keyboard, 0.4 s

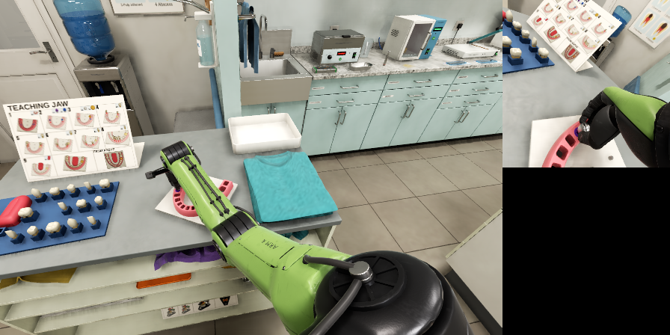R -267 590 568, 0 100 -1, -50 0 87, 13, tips 14 32 124, 24 59 125, 6 60 125, -11 43 56. Base. Head -42 42. Camera 664, 0 67 74, 100 0 0

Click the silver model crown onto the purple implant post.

> f13 x12 thumb 1 4 -2 index 0 -3 -1 middle 0 -2 -1
